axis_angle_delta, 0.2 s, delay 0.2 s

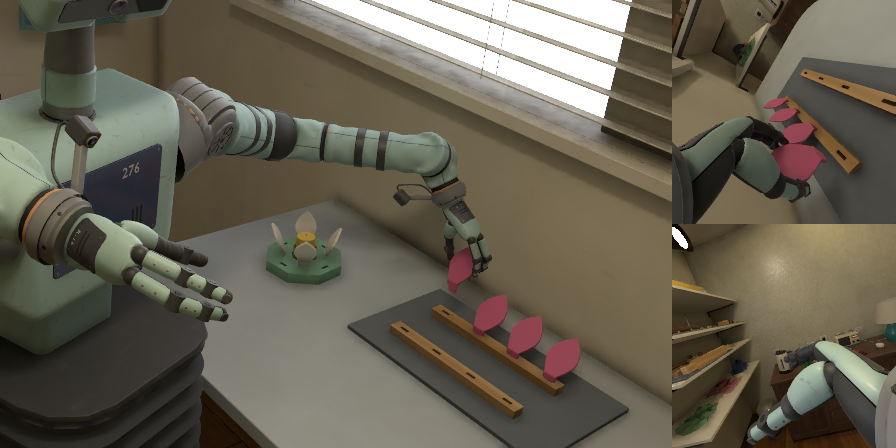R 443 -252 534, 67 64 -38, 73 -66 17, 81, tips 13 -10 103, 18 89 104, 3 90 105. L 339 640 121, 6 17 -98, -95 31 0, 49, tips 13 -8 105, 18 -72 105, 4 -67 105. Base. Camera 852 -786 937, -43 78 -46, 85 52 9

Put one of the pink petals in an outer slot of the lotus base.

right position: -0.1 -0.1 0.0; rotation: 0.91 -0.42 -0.05 0.1
left position: -8.7 0.0 3.1; rotation: -0.10 0.02 1.00 19.9; gripper: 3.5; thumb: 0.1 -0.5 0.0; index: 0.0 0.4 0.0; middle: 0.0 0.1 0.0
base: 0.0 0.0 0.0
